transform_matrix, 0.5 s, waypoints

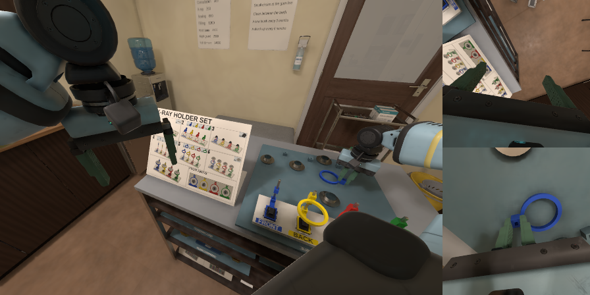R 317 -676 895, 0 0 -100, 92 38 0, 16. L 432 5 1161, 0 0 -100, 0 100 0, 110. Base. Camera 178 -40 1357, 72 -37 -59, -45 -89 0
right matrix: -0.383 0.924 0.004 0.317 0.924 0.383 -0.004 -0.676 -0.006 0.002 -1.000 0.895; gripper: 0.016
left matrix: -1.000 -0.001 0.002 0.432 -0.001 1.000 -0.002 0.005 -0.002 -0.002 -1.000 1.161; gripper: 0.110
base: 0.000 0.000 0.000

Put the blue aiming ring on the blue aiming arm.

right matrix: -0.456 0.890 0.004 0.319 0.890 0.456 -0.004 -0.667 -0.005 0.002 -1.000 0.930; gripper: 0.008
